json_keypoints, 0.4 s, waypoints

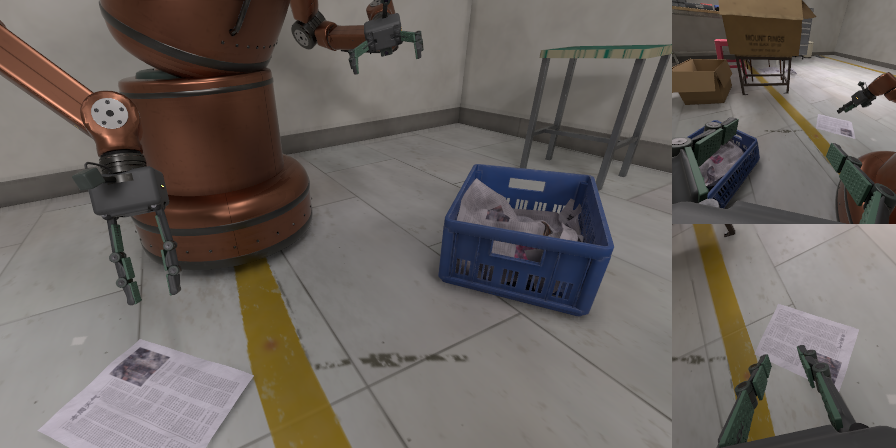R 230 -492 196, 31 -36 -88, -81 -58 -5, 48. L 478 92 470, 24 -88 -41, -97 -18 -19, 138. Camera 667 -795 524, -32 82 -47, 94 33 -6
{"right": {"points": [193.5, -448.7, 301.5, 258.0, -471.8, 197.2, 202.4, -511.4, 194.0]}, "left": {"points": [448.4, 197.4, 519.3, 401.4, 77.5, 455.6, 554.0, 106.1, 485.1]}}

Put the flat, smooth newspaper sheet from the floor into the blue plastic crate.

{"right": {"points": [190.9, -458.9, 264.1, 239.8, -485.4, 152.4, 176.9, -512.4, 152.3]}, "left": {"points": [448.3, 197.3, 519.6, 401.2, 77.4, 455.9, 553.8, 106.0, 485.5]}}
